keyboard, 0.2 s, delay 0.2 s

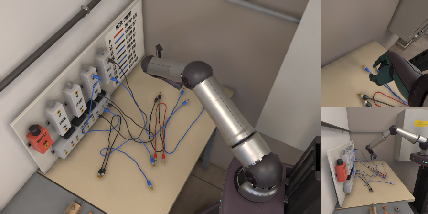R 71 1169 1011, 1 94 34, 100 3 -9, 12, tips 15 28 124, 15 66 126, 7 44 74, -10 40 66, -22 40 59. Base. Camera 1280, 0 80 59, 100 0 0

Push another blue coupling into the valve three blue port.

> d3 f16 w2 k1 e1
